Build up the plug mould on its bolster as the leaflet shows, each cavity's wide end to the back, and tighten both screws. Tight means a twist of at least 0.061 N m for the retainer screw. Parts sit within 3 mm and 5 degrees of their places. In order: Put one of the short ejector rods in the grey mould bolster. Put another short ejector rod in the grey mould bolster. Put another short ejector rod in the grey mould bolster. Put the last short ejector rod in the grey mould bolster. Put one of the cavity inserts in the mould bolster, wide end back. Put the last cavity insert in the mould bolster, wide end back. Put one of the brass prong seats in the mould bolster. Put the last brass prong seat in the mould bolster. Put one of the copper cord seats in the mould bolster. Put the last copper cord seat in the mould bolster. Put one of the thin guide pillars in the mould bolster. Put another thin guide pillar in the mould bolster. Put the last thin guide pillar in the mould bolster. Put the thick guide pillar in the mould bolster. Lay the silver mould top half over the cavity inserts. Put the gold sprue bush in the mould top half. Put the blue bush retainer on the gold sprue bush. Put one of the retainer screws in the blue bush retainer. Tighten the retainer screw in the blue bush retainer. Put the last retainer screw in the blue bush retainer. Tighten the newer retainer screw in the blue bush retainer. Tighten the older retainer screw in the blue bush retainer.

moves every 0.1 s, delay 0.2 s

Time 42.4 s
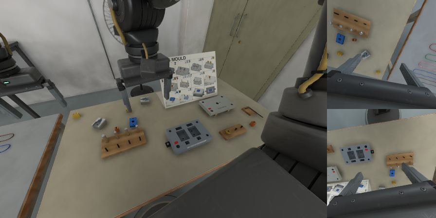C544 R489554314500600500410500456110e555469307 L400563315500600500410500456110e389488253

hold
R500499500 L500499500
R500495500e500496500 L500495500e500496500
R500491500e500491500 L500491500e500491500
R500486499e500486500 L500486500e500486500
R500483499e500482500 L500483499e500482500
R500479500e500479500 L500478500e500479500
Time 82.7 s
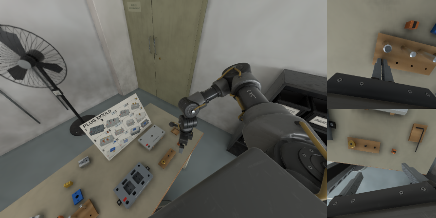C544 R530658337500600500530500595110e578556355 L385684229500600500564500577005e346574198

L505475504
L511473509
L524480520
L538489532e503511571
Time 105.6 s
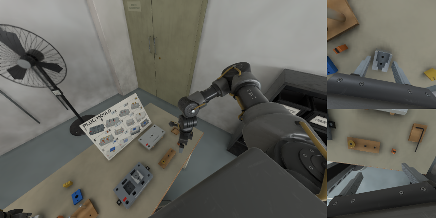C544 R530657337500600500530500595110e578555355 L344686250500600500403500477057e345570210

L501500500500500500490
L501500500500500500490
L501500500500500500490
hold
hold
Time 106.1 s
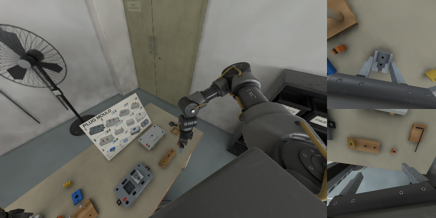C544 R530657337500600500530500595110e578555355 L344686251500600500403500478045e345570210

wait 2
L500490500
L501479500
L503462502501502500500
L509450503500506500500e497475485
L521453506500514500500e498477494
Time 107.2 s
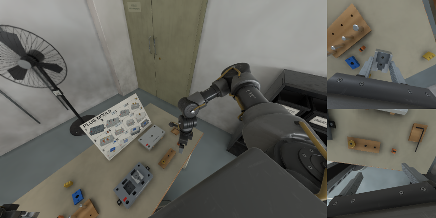C544 R530658337500600500530500595110e578555355 L358665255499600500400499509045e344560208

L566499521500543499500e508506553
L567499521500543499500e512507559
L567499521500544500500
L567500521500544500500
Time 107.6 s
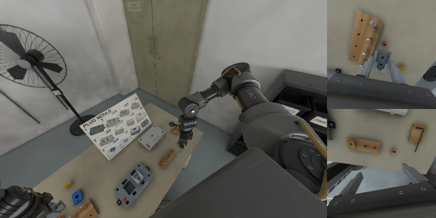C544 R530658337500600500530500595110e578555355 L385665264500600500424500565045e347562229

L566500522499543499500
L567500522499543499500e542508572
L566499521500543500500
L566499521501543500500
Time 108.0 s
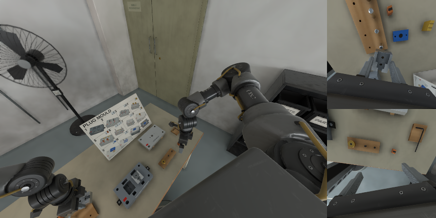C544 R530658337500600500530500595110e578555355 L413665272500600499477501597045e361567258

L566499521500543500500
L562499520500540500500
L555501517500536500500e554503538
L542508513501527499500e542507524
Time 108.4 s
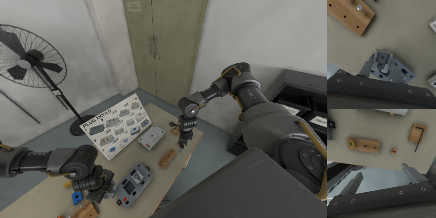C544 R530658337500600500530500595110e578555355 L439666281499600499538501593045e385570281

L528514509501518499500e530511513
L513517504500509499500
L504515501
L499508499
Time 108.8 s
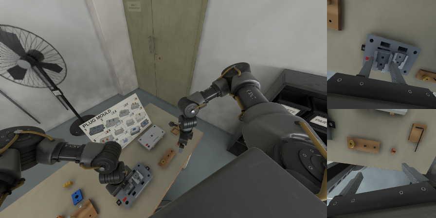C544 R530658337500600500530500595110e577555355 L452671285500600500563500578045e398574288

L499501500
hold
hold
hold
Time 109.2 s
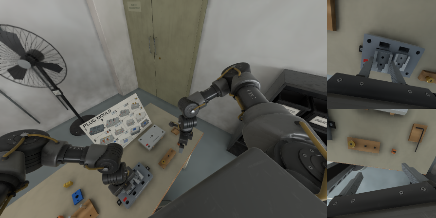C544 R530658337500600500530500595110e578555355 L452674285501600500563500578045e398577288

hold
hold
L500499499500501501500
hold
L501500499
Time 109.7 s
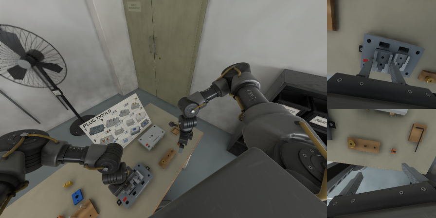C544 R530658337500600500530500595110e578555355 L452674285500600500563500577045e398577288

L501502499
L500504499
L500504500
L500504500
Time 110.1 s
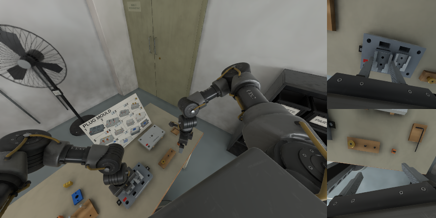C544 R530658337500600500530500595110e578555355 L453675284500600500564500577045e399578288

L500503500
L500503499
L500504500
L500504499
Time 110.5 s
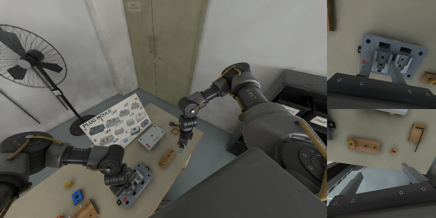C544 R530658337500600500530500595110e578555355 L452677284500600500564500577045e399579287

L500504499
L500503500
L500504500
hold
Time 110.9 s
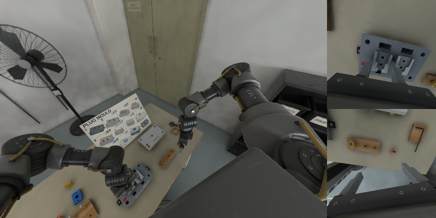C544 R530658337500600500530500595110e578555355 L453680284500600500564500577045e399581287

L500500499
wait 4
L500500500500500500510
L500500500500500500507
hold
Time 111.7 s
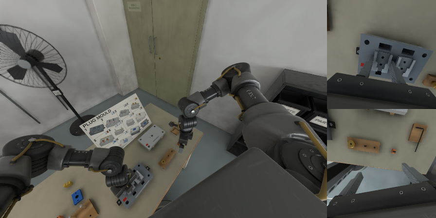C544 R530658337500600500530500595110e578555355 L452680284500600500564500577045e399582286

hold
L500496500
L500487499
L495480500500501500500
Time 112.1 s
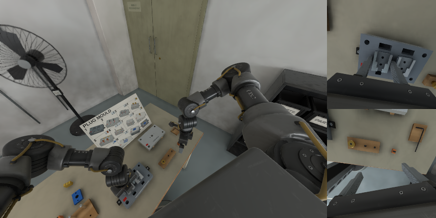C544 R530658337500600500530500595110e578555355 L452680285500600500564500577052e399582287

L486478501500502500500
L472484501500503500495
L454492502500504500500
L441499503500506500500e452484471
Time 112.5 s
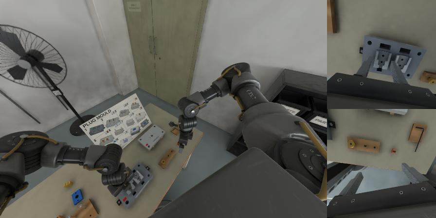C544 R530658337500600500530500595110e577555355 L448673285500600500565500576052e392575285

L434501503500507500500
L432501503500507500500
L432501503500506500500
L433500503500506500500
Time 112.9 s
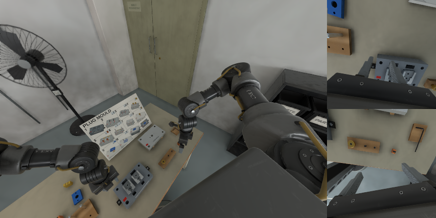C544 R530658337500600500530500595110e578555355 L424672286500600500572500570047e372569271

L431500503500507500500
L432501503500507500500
L432501504500507500500e479495466
L434501504500507500500e484498471
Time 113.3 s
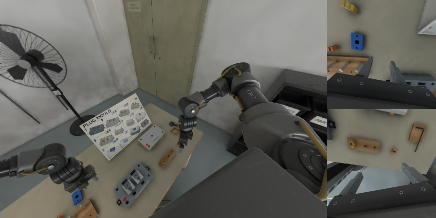C544 R530658337500600500530500595110e578555355 L396672288500600500578500563047e358564255

L437501503500507501500e488498476
L448504502501505501500e493499486
L462511501501504501500e498505495
L477516501e500514496
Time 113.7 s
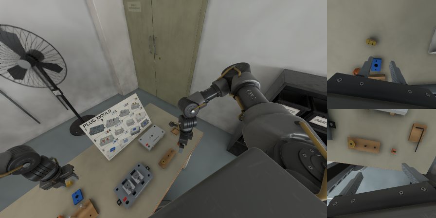C544 R530658337500600500530500595110e578555355 L370673290500600500583500555047e353564245

L490517501500501500500e502518498
L498513500
L500506501
hold
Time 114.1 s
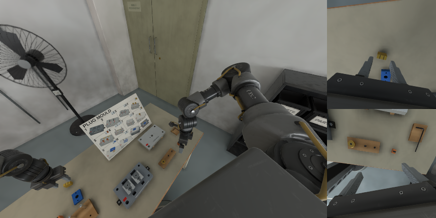C544 R530658337500600500530500595110e578555355 L361679290500600500585500553047e354569245

hold
hold
hold
L500507500500501500500
L501514500
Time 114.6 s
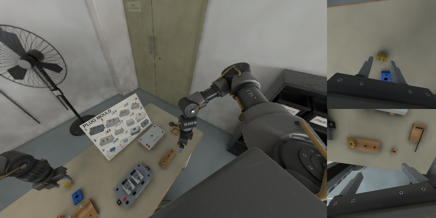C544 R530658337500600500530500595110e578555355 L361680290500600500585500553047e354569245

L501516500500501500500
L501513500500501500460
L500507500500501500460
L500503499500500500460
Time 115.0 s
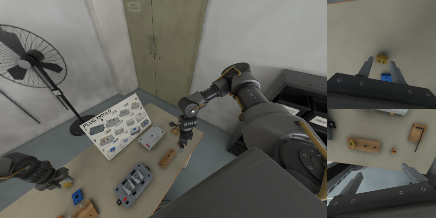C544 R530658337500600500530500595110e578555355 L361685290500600500586500552047e355573246

L500500500500500501466
hold
L500500500500500500500
hold
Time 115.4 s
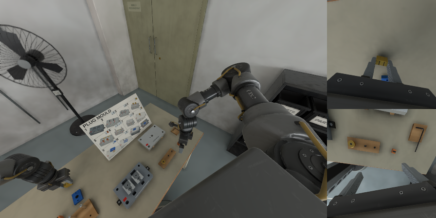C544 R530658337500600500530500595110e578555355 L361686290499600500586501551031e356574247

hold
hold
hold
L501491500
L504482501
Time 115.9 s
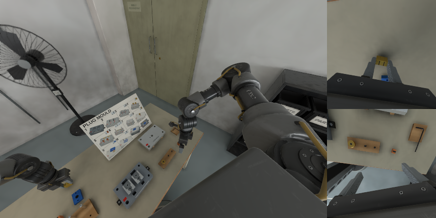C544 R530658337500600500530500595110e578555355 L361686290500600500586500551031e356574247

L514478503500499500500
L527481503500497500500
L545485506500495500500
L558489509500494500500e511499522
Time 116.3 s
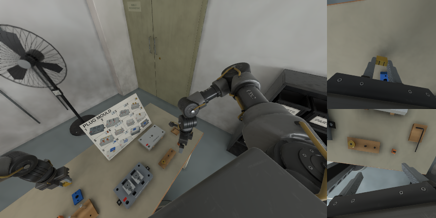C544 R530658337500600500530500595110e578555355 L365680291500600500585500552031e355570246

L565491510500493500500e516501529
L567491511500493499500
L568492510500493499500
L569492509499493500500
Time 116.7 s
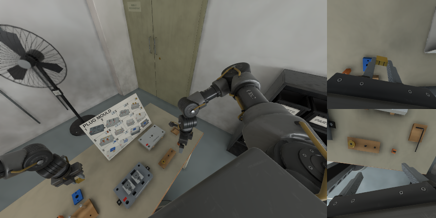C544 R530658337500600500530500595110e578555355 L389675294499600501580500560031e360570256

L569491509499493500500
L568491510500493500500e540505541
L567492510500493500500e543505539
L567491510500493500500e547503538
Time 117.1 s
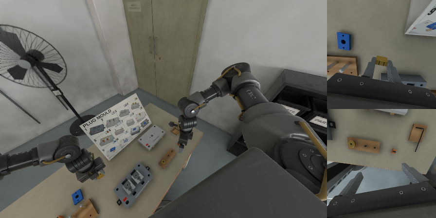C544 R530658337500600500530500595110e578555355 L418672298500600500574500568031e375573273

L563492509500493499500e548502534
L554494508500494499500e546494530
L541503506500495500500e539498522
L526512504500497500500e527506512
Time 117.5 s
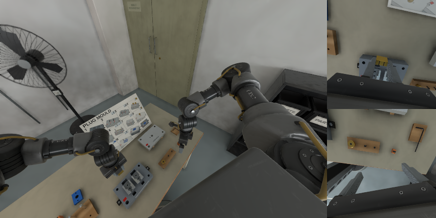C544 R530658337500600500530500595110e578555355 L444669302500600500566500575031e394573287

L513517501
L504515501
L500509500
hold
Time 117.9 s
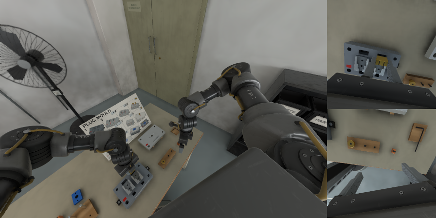C544 R530658337500600500530500595110e578555355 L454673303500600500564500577031e402577289

hold
hold
hold
hold
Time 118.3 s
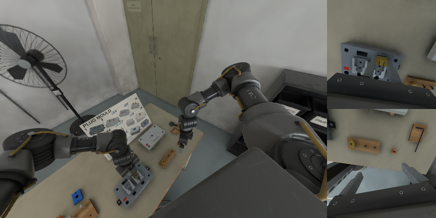C544 R530658337500600500530500595110e578555355 L454675303500600500564500577031e402577289

hold
L500500500
hold
L500502500
L500503500
L500504500
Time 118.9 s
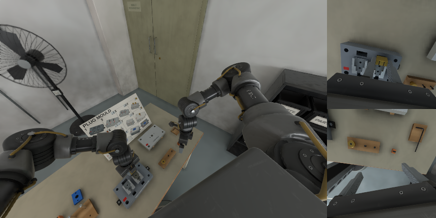C544 R530658337500600500530500595110e578555355 L454675303500600500564500577031e402578289

L500504499
L500505499
L500505500
L500505500
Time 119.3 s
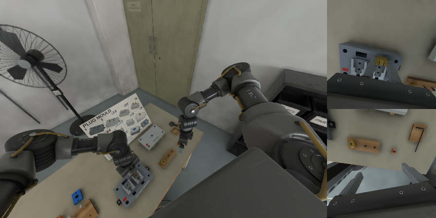C544 R530658337500600500530500595110e578555355 L454677303500600500564500577031e403579289

L500505500
L500504500
L499504500
L500503500
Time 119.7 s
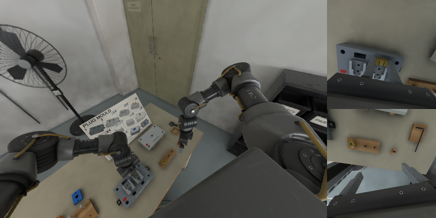C544 R530658337500600500530500595110e578555355 L454679303500600500564500577031e403581289

hold
L500500500
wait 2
L500500499500500500510
L500500499500500500508
hold
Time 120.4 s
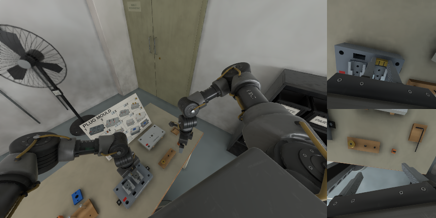C544 R530658337500600500530500595110e578555355 L454680303500600500564500577031e403581289

hold
L500495500
L499487500
L495480498
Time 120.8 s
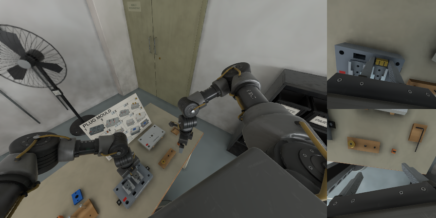C544 R530658337500600500530500595110e578555355 L454680303500600500564500577039e403581289

L487478495500499500500
L474483489500499500508
L457492483500499500500
L446499478500498500500e452492472
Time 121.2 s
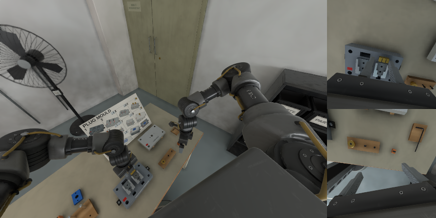C544 R530658337500600500530500595110e577555355 L448672301500600500563500578040e396575287

L439501475500498500500e448492464
L437500474500498500500e448491458
L436500474500498500500e450491453
L437500474500498500500e454490450
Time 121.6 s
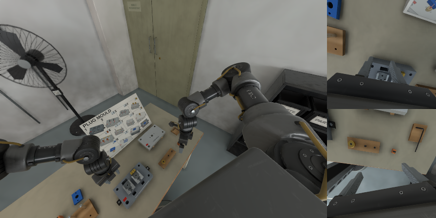C544 R530658337500600500530500595110e578555355 L425672292500600500561500579047e375572273

L437501474499498500500
L436501474499498500500
L437501474500498500500
L436500474500498500500
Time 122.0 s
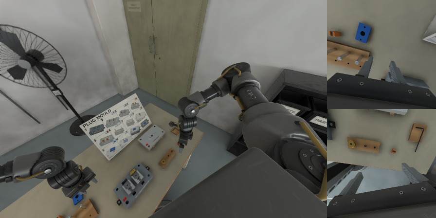C544 R530658337500600500530500595110e578555355 L398672281500600500559500581047e357568251

L436500474500498500500e479487449
L436500474500498500500
L436500474500498501500
L437500475500498501500
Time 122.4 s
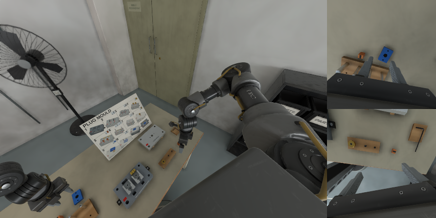C544 R530658337500600500530500595110e578555355 L371672271500600500556500583047e347564230

L437500475500498500500
L436500474500498500500
L436501474500498501500
L436501474500498501500
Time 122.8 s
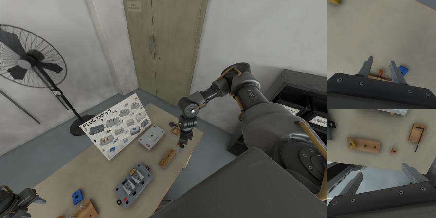C544 R530658337500600500530500595110e578555355 L345672261501600500554500584047e344562215

L436500474500498500500
L439500475500498500500
L442500476500498501500
L453504481500498501500
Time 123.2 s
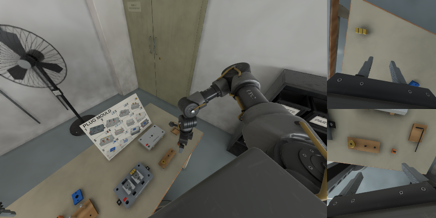C544 R530658337500600500530500595110e578555355 L318672250501600500552500586047e344563211

L465511487
L479517493500499501500
L491518497
L498513499
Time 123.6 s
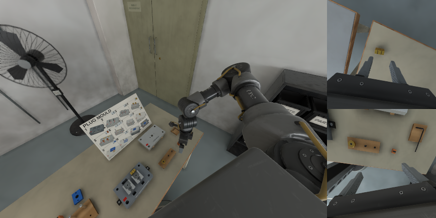C544 R530658337500600500530500595110e578555355 L303676244500600500550500587047e346569216

L500506500
hold
hold
hold
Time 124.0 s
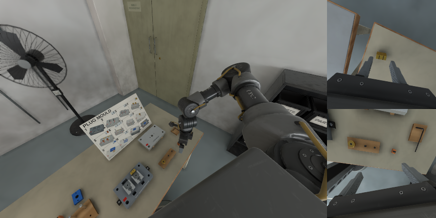C544 R530658337500600500530500595110e578555355 L302680244500600500550500587047e346572218

hold
L498507500500499500500
L496514500500497500500
L496516500
L498514500500499500460
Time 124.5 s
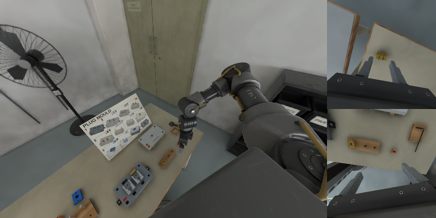C544 R530658337500600500530500595110e578555355 L301682244500600500549500587047e347575220

L500508500500500500460
L500503500500500500460
L500500500500500500468
hold
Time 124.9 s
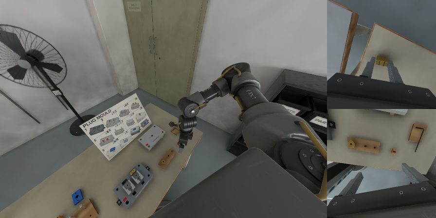C544 R530658337500600500530500595110e578555355 L301686244500600500548500588032e349579223

hold
R500503503500495500460 L501491500
R499507507500488500460 L504483501
R499513513500477500460 L513479505
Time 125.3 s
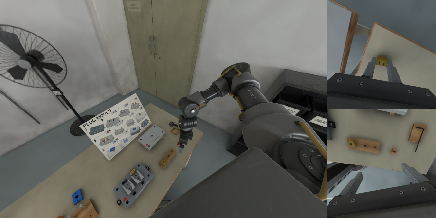C544 R530658337500600500530500596110e578556355 L301686244500600500548500588031e349578222

R500518518500468500460 L526481509500501500500
R501522521500462500460e502514499 L542486514500502500500
R500523523500459501471e502517498 L555492519500502500500
R500522522500461501500 L563494522500502499500
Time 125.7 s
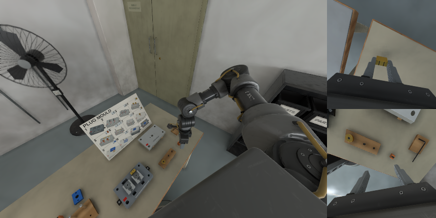C544 R530664343501600500494500600056e578560355 L308679247499600500548500588031e345568213

R499520520501466500500 L566494522500503499500e499491496
R499519515501473500500 L565494522500503499500
R499519510500481500500 L565495522500503499500
R501517505500490500500 L565496522
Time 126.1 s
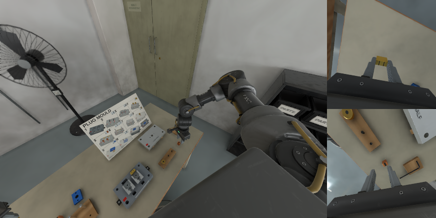C544 R529673351500600500445500583034e576565354 L334676255499600500551500586031e344565211

R500514502 L567495523500503499500
R501508500 L566494522e505505533
R500503500 L566494523500503500500e507503541
L565494522500503500500
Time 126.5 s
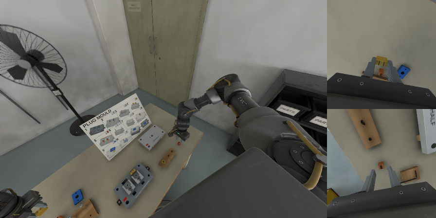C544 R529680353501600500434501575034e574568354 L361674264500600500554500584031e346567220

L566495522500503499500
L565495521499502499500
L565494522499503500500
L565494523500503500500e533508561
